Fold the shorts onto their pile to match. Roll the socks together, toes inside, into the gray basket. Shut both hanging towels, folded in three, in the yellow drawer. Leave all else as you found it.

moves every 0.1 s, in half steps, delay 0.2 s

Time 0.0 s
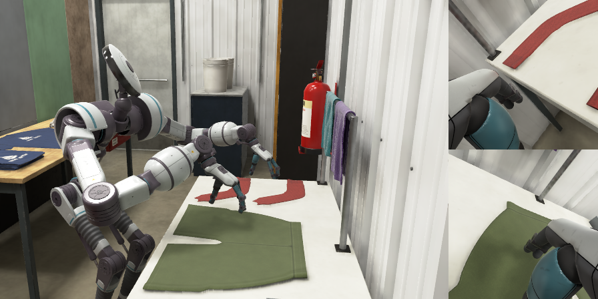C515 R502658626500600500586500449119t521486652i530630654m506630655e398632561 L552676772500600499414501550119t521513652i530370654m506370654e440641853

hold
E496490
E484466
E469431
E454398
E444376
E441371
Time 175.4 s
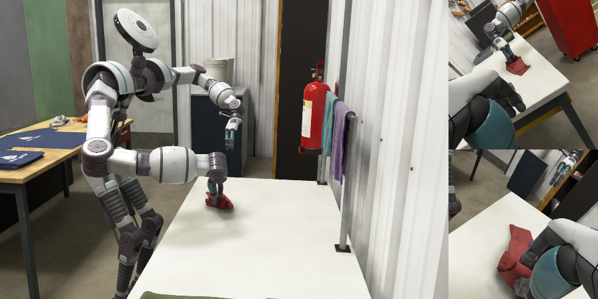C515 R490667657501599514509486599004t523549652i530574654m506574654e383605606 L508645804498598482512518598076t521490653i530394655m506394654e450553919

hold
R500500500
Rt502526489i499481493m501491497
R498502496498500501500t502522491i499484494m501492497
R498504496496500500500t501520493i499485495m500493498
R500504494494500500500t501514495i499489496m500495498
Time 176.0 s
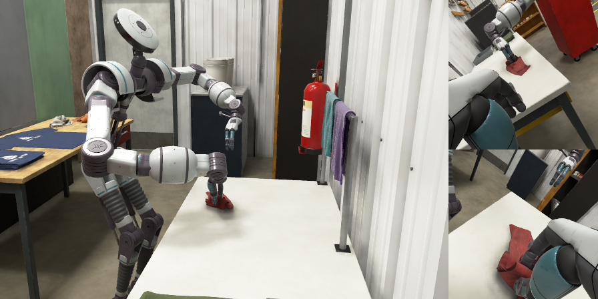C515 R490667657501599514509486599004t523549652i531574654m506574654e383605606 L508645804498598482512518598076t521490653i530394655m506394654e450553919

R500502494494500500500t499502499i499496499m500498500
R500500494494500500500t499492500i500502500m500503500
R500500494494500500500t499494500i500501500m500500501
R500500494494500502500t499491500i500504500m500504500
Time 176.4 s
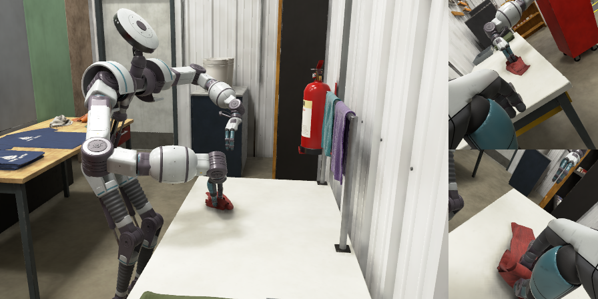C515 R490668656501599510509490599007t522547653i530574654m506574654e383604606 L508645804498598482512518598076t521490653i530394655m506394654e450553919

R500502494494500502500t499494501m500502500
R500502494494500500500t500494501i500506501m500506500
R500502494494500500500t500498500
R500500494494500500500t500497500i500507500m500507500
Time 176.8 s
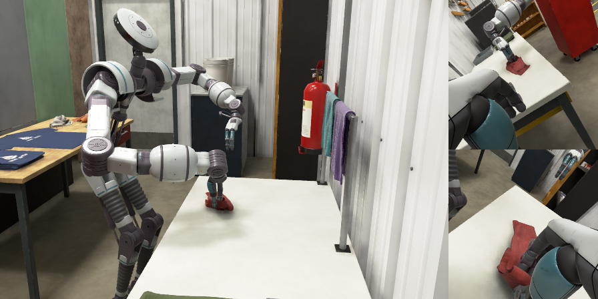C515 R490668655500600506509494599021t521537653i530578654m506578654e383603605 L508645804498598482512518598076t521490653i530394655m506394654e450553919

R500500494494500500500t500499500i500503500m500503500
R500500494494500500500t500497500i500505499m500505500
R500500496
R501496497t500495500i500506499m500506500
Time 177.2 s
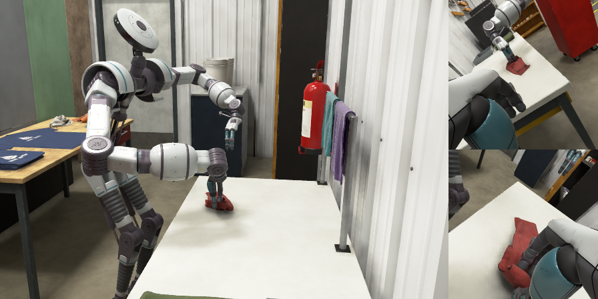C515 R490668653500600502509498600030t521534653i530584655m506584654e383602605 L508645804498598482512518598076t521490653i530394655m506394654e450553919

R499488498498500501500t501492500i500509500m501509500
R500478500t501490500i499512500m501513500
R500472504t500489500i500509500m500513499
R503466512t500489500i500506500m500507500
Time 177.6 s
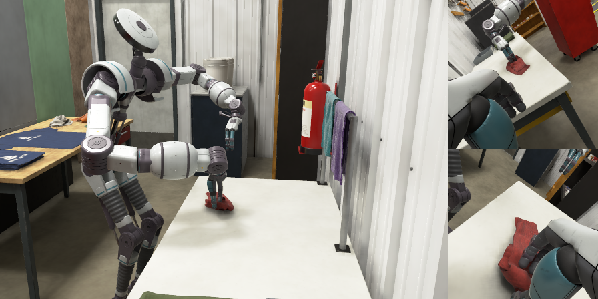C515 R490666653500600500509500600045t521528653i530593654m506593654e383602604 L508645804498598482512518598076t521490653i530394655m506394654e450553919

R501464519m499502500
R502462525m500499501
R501466530e509488496
R504470531m500499500e512490497
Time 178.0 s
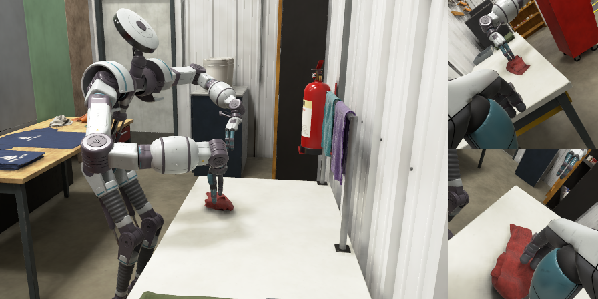C515 R490659655500600500509500600065t521516653i530601654m506602654e384600604 L508645804498598482512518598076t521490653i530394655m506394654e450553919

R504478526e511494500
R500490517
R500496506
hold
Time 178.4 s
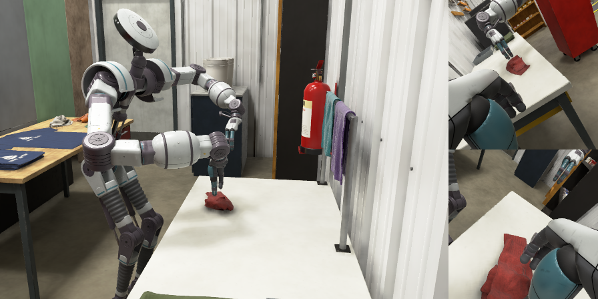C515 R491654661500600500509500600066t521515653i530601654m506601654e385598603 L508645804498598482512518598076t521490653i530394655m506394654e450553919

hold
R499502498t500498500i500501500m500502500
R499506498t500495500i500505500m500505500
R498510496498500501500t500492500i500508500m500508500
R498510496t500490500i500510500m500510500
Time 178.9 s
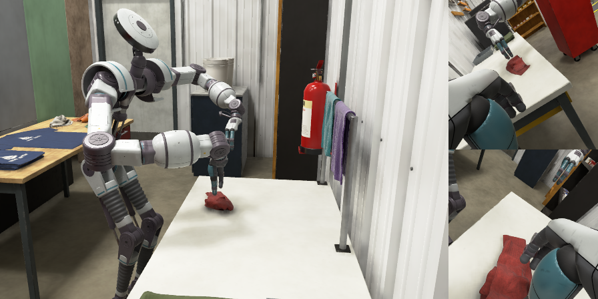C515 R491654661500600500509500600066t521515653i530601654m506601654e386598603 L508645804498598482512518598076t521490653i530394655m506394654e450553919

R498510496497502499500t500489500i500511500m500511500
R498512496t500489500i500511500m500511500
R497514497t500489500i500509500m500511500
R498514496498500501500t500489499i500506501m500511500
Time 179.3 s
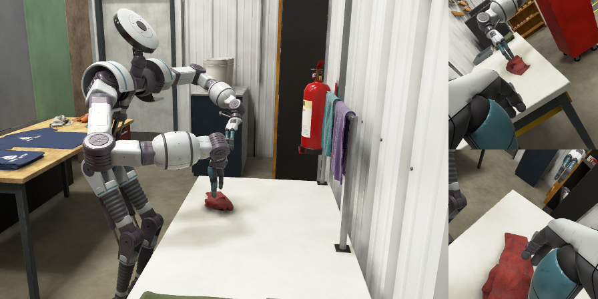C515 R490656660500600499510501600089t521504653i530613654m506613654e385599604 L508645804498598482512518598076t521490653i530394655m506394654e450553919

R499514498t500490499i500509500m500510500
R499516498496502502500i500507499
R500518500i500505499
R500516500
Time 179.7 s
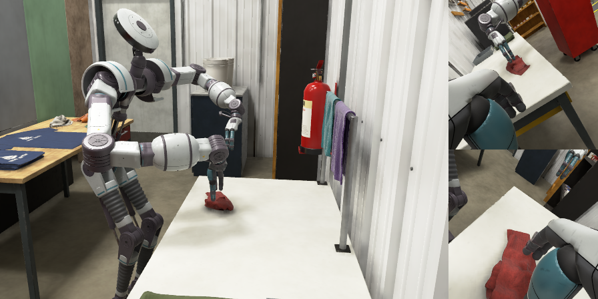C515 R490658660500600498510502599117t521489653i530625655m506627655e385599604 L508645804498598482512518598076t521490653i530394655m506394654e450553919

R500514500499500498500
R500514500497500499500
R500514500
R501514502
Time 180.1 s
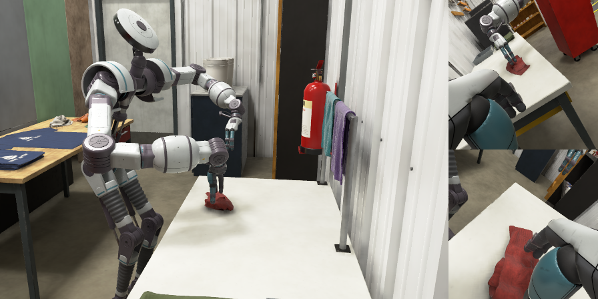C515 R490662660499600496511504599119t521486652i530630653m506630655e385600604 L508645804498598482512518598076t521490653i530394655m506394654e450553919

R500512500
R500510500
R500510500
R499510503
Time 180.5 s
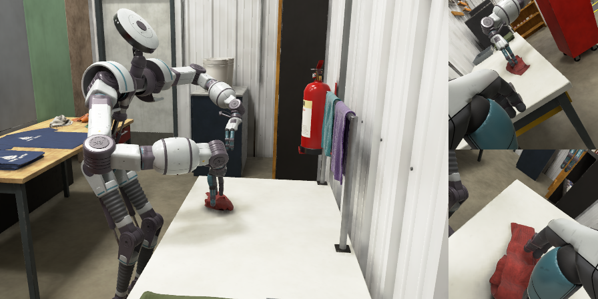C515 R490665660499600495511505599119t521486652i530630653m506630654e385601605 L508645804498598482512518598076t521490653i530394655m506394654e450553919

R498514501
R500518500498500501500
R500520500
R501516502
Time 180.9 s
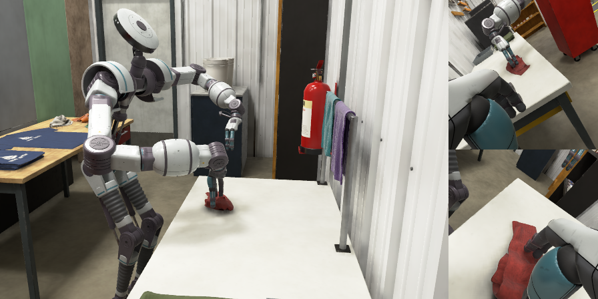C515 R490667660500600495511505599119t521486652i530630653m506630654e385602605 L508645804498598482512518598076t521490653i530394655m506394654e450553919

R500510506
R502506514m500501500
R501504519
R502504521e509498501
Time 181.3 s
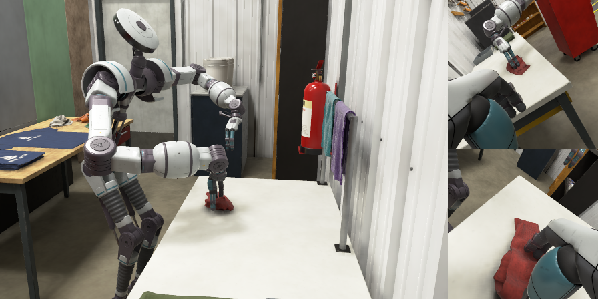C515 R490669660499600495511505599119t521486652i530630653m506629654e385604606 L508645804498598482512518598076t521490653i530394655m506394654e450553919

R501504519m500502500
R501504519
R502504521
R502504521
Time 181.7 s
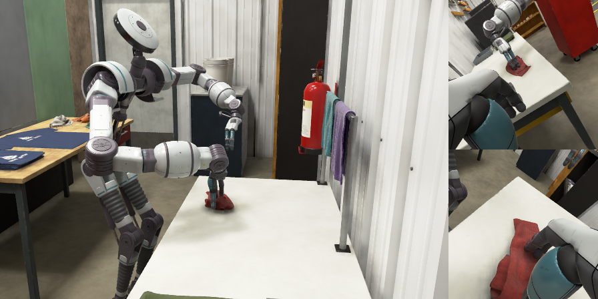C515 R490669664500600495511505599119t521486652i530630653m506629654e386604606 L508645804498598483512518598076t521490653i530394655m506394654e450553919

R502504521
R502504521
R503504523m500502501
R502504521
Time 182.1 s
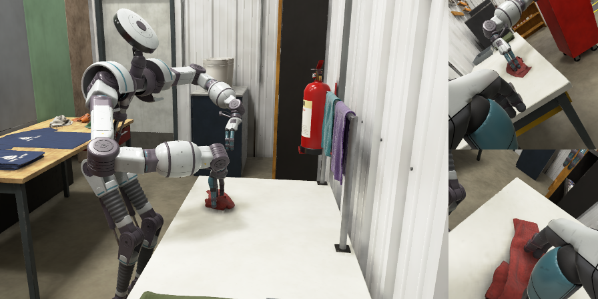C515 R491669668500600495511505599119t521486652i530630653m506630654e387605607 L508645804498598483512518598076t521490653i530394655m506394654e450553919

R501504513
Rm500502500
hold
hold
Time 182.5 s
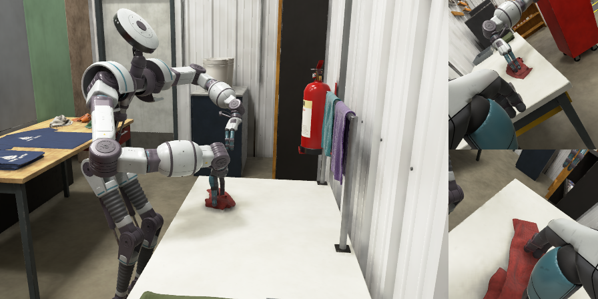C515 R491669672500600496511504599119t521486652i530630653m506630655e389606608 L508645804498598482512518598076t521490653i530394655m506394654e450553919

Rm500501500
R500502500498500501500
R500496500500500500500
R502490499
R502486499502500499500
R502484499503500501500t500507502i500497501m500496500
R502484499504500500500t500510502i500493501m500492500
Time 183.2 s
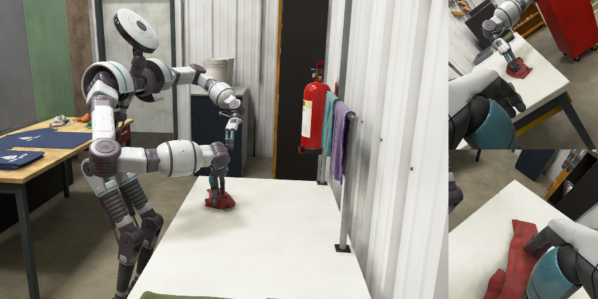C515 R492668672500600496511504599119t521486652i530630653m506632655e389605608 L508645804498598482512518598076t521490653i530394655m506394654e450553919

R502484499t500512501i500490501m500489500
R502486499502500499500t500510500i500490500m500489500
R500488500i500491500m500489500
R500488500i500491500m500489500
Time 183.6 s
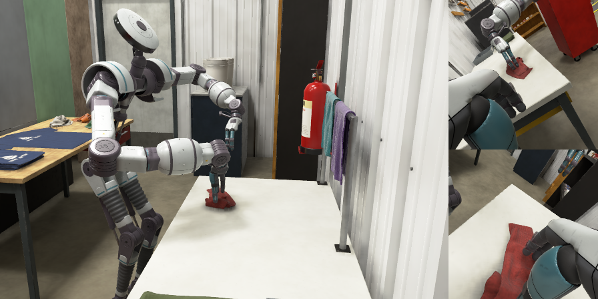C515 R492665672500600499511501599104t521497654i530620655m506622655e389605607 L508645804498598482512518598076t521490653i530394655m506394654e450553919

R500488500t500487498i500490500m500489500
R500486500498500501500i500489500m500490500
R499486498496500502500i500489500m500490500
R499488498494500500500i500490500m500489500
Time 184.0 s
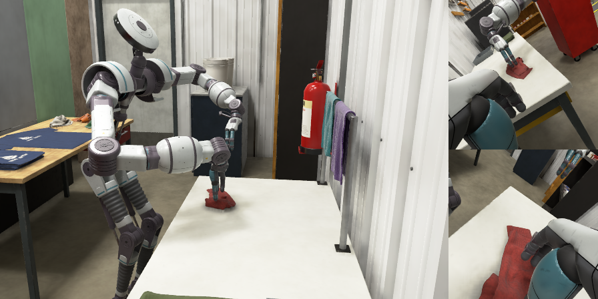C515 R492662672500600499511501599093t521494654i530607655m506607655e389604607 L508645804498598482512518598076t521490653i530394655m506394654e450553919

R501490497494500500500i500490500m500489500
R500490500494500500500t500509502i500497500m500499500
R500494500t501525503i500490498m500497498
R500498500496500502500t500502500i500497500m500497500
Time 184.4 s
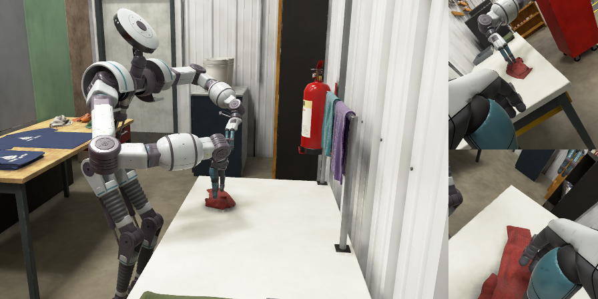C515 R492660671500600495511505599084t521490653i530594655m506594655e389602606 L508645804498598482512518598076t521490653i530394655m506394654e450553919

R499500498494500502500t500497498
R499500498494500500500t500495498
R499502498494500500500t500505499
Rt500509500
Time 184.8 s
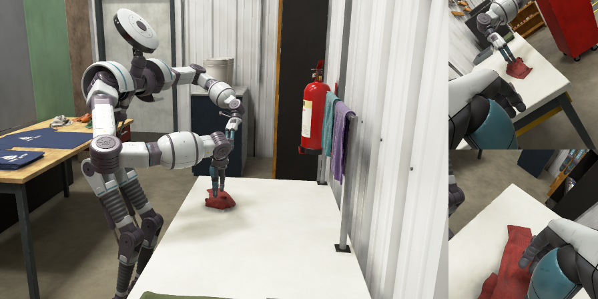C515 R492659671499600491511509599073t521498654i530591655m506592655e390602606 L508645804498598483512518598076t521490653i530394655m506394654e450553919

R502502499496500500500t500510500
R502504499494500500500t500510500
R500506500t500511500
Rt500511500
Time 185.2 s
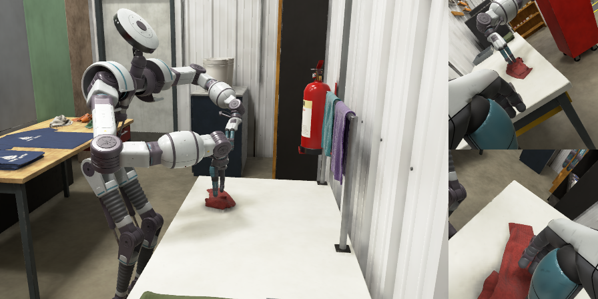C515 R492660670499599488511512599063t522509654i530591655m506591655e391601606 L508645804498598482512518598076t521490653i530394655m506394654e450553919

Rt500511500
Rt500511499i500493499m500496499
Rt500501500i500500499m500500499
Rt500501500i500502500m500501500
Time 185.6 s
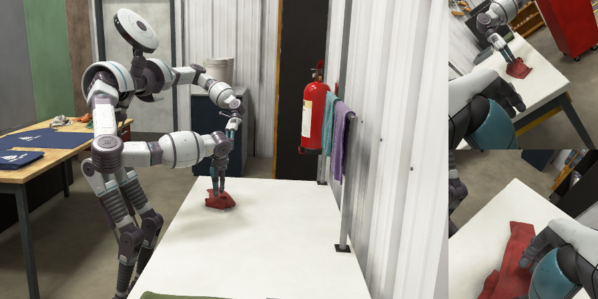C515 R492660670499599486511514598049t522522654i530591655m506591655e392601606 L508645804498598482512518598076t521490653i530394655m506394654e450553919

R500504500
R500510500
R500516500e503500501
R500522500e501500502
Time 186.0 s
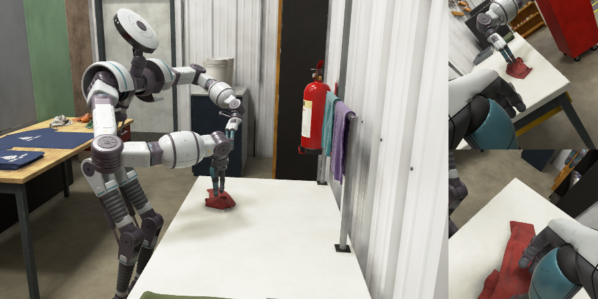C515 R492661670499599486511514598047t522524653i530591655m506591654e391601606 L508645804498598482512518598076t521490653i530394655m506394654e450553919

R500522500
R500524500
R500524500
R500522500
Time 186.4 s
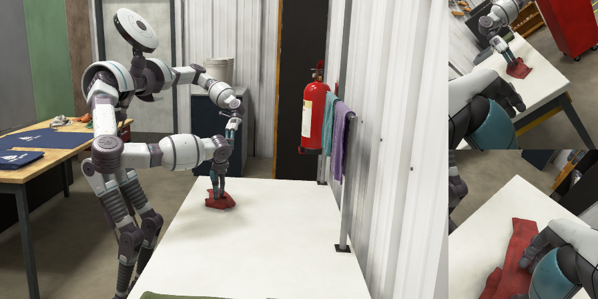C515 R492665670498599486511514598047t522524653i530591655m506591654e391602607 L508645804498598483512518598076t521490653i530394655m506394654e450553919

R500518500
R500514500t500502500i500498500m500498500
R501510502502500499500t500504500m500499500
R499508503504500500500t501512498i500493499m500496499
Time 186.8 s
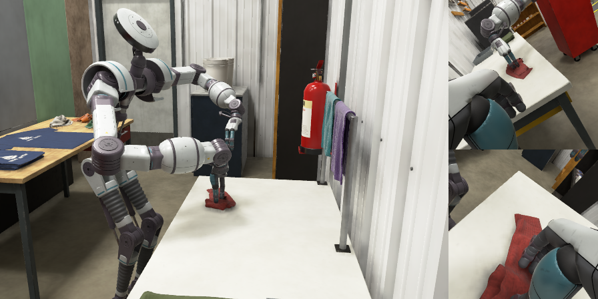C515 R492669670499599486511514598046t522525653i530591655m506591654e391604608 L508645804498598482512518598076t521490653i530394655m506394654e450553919

R500506500504500500500t502523495i500486497m500493498
R500506500504500500500t503532491i500480495m500490497
R501504502506500500500t503527491i500483495m500490497
R499504503506500500500t501518494i500488497m500491499
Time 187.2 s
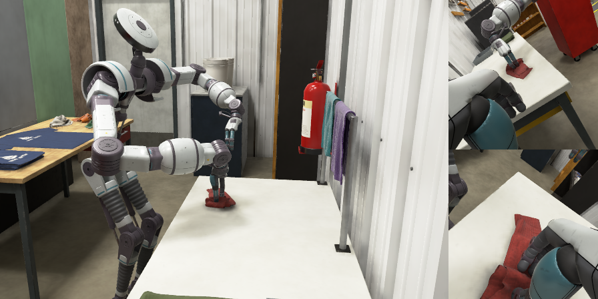C515 R492669670499599488511512599022t523540651i530580653m506585653e391604608 L508645804498598482512518598076t521490653i530394655m506394654e450553919

R499502503506500500500t501511497i500492498
Rt501512497i499490498m500495500
R501504502506500500500t501513496i499489497m500494499
R501504502m500494499
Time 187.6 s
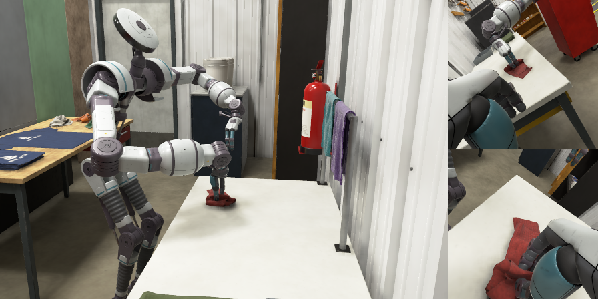C515 R492670671499600492511508599006t523549649i530574652m506577652e390605608 L508645804498598482512518598076t521490653i530394655m506394654e450553919

R501504502506500498500i500488497m500494499
R500504504506500498500t501517494i500486496m500493498
R499506503506500500500t502520492i500484494m501492497
R501506502506500500500t502522492i500483494m501491497
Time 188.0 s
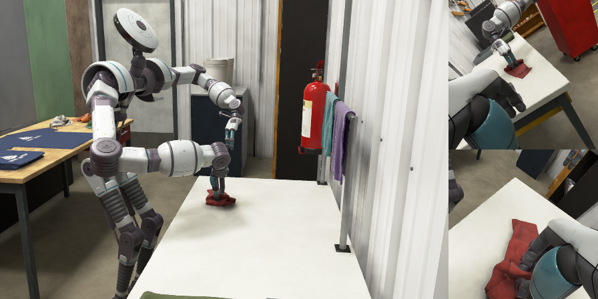C515 R492669671500600495511505599005t523549650i530573653m506575653e389605608 L508645804498598482512518598076t521490653i530394655m506394654e450553919

R501506502506498500500t502523491i500482493
Ri499482493m500491496
R499506503504500500500t502525490i498481493m500490496
R502506504506500500500
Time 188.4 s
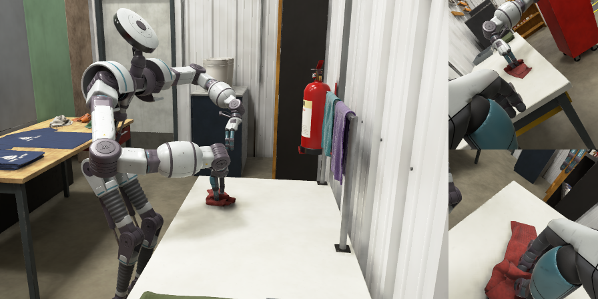C515 R492669672500600499511501599004t523549650i531573654m506574654e389606608 L508645804498598482512518598076t521490653i530394655m506394654e450553919

hold
R501508502t502526489i501479492m501489496
hold
hold
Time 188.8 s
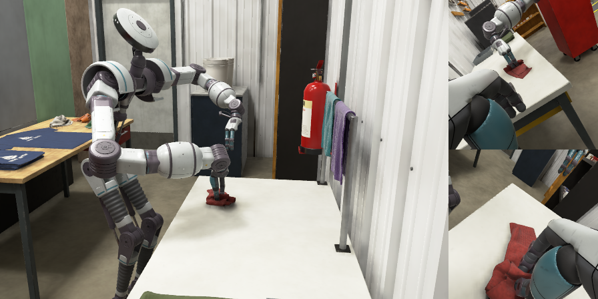C515 R492669672500600501511499599004t523549651i529573654m506574654e388607608 L507645804498598482512518598076t521490653i530394655m506394654e450553919

Rm500489495
Rt502527488
Rm500488495
R498504501503500501500
R498492501504500500500
R499480498508500499500i497479491
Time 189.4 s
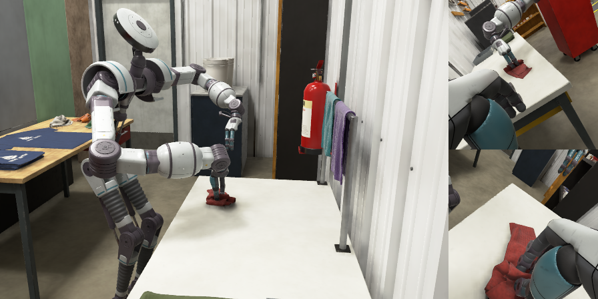C515 R492669672501600501511499599003t523549651i532572654m505573654e388607608 L507645804498598482512518598076t521490653i530394655m506394654e450553919

R499470498510500498500
R499466498513500499500
R498464496517500500500t503528488
R500466496519500499500
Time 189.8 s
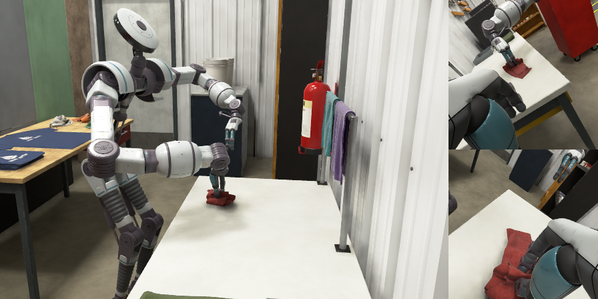C515 R492665672501600507511493599003t522549651i529572654m505572654e387606608 L508645804498598482512518598076t521490653i530394655m506394654e450553919

R500470496519500499500e489496494
R501474497518500497500
R500480496518500497500
R500484496516500498500
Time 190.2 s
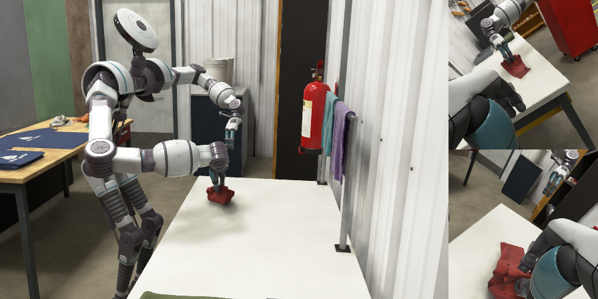C515 R492658672502598519511481598002t522549651i529572654m505572654e385606607 L508645804498598482512518598076t521490653i530394655m506394654e450553919

R499492498513500499500
R500496500509500501500
hold
hold
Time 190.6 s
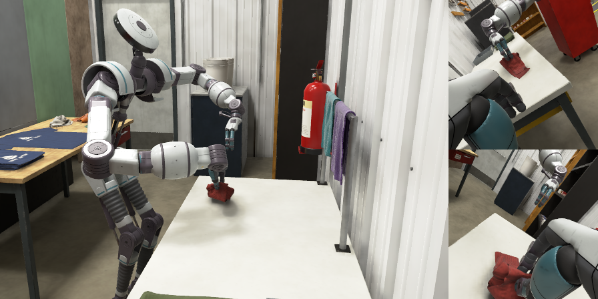C515 R492655672504596529510471595002t522550651i529572654m505572654e383607607 L508645804498598482512518598076t521490653i530394655m506394654e450553919

R500502500502500499500
hold
hold
hold
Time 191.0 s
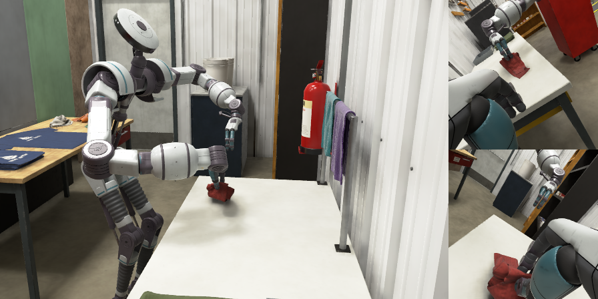C515 R492655672504595531510469594002t522550651i529572654m505572654e383607607 L508645804498598482512518598076t521490653i530394655m506394654e450553919

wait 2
R500500500504500500500
R499500498506500500500
R499502498508498499500
R499500498510498498500
